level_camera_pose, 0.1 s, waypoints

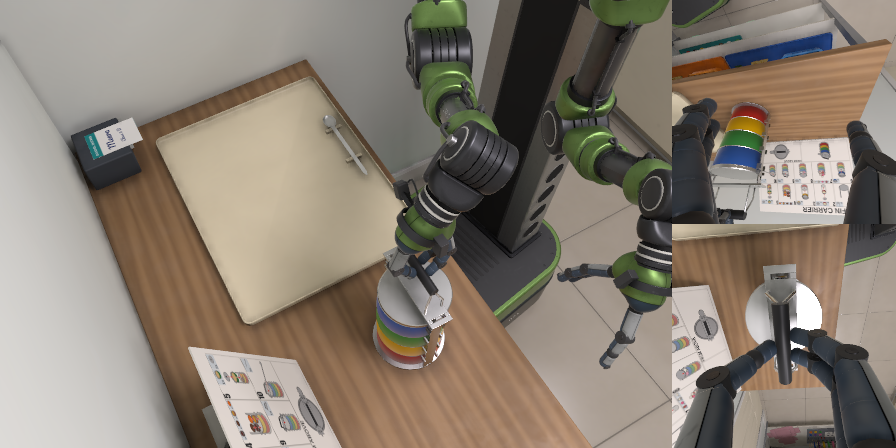R 94 858 457, 0 100 -1, 87 0 49, 11, tips 0 -15 145, 12 14 147, -12 12 146. L 365 936 404, -41 91 -8, 19 0 -98, 126, tips 0 75 145, 12 -74 147, -12 -74 147. Base. Camera 1139, -3 85 53, 100 4 0
R524714364500600499587500549011t500500500i500500500m500500500 L591734351459591492519500402126t500500500i500500500m500500500 B500500500

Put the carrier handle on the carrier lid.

R524715363500600500588500548000t500506498i500496498m500493497
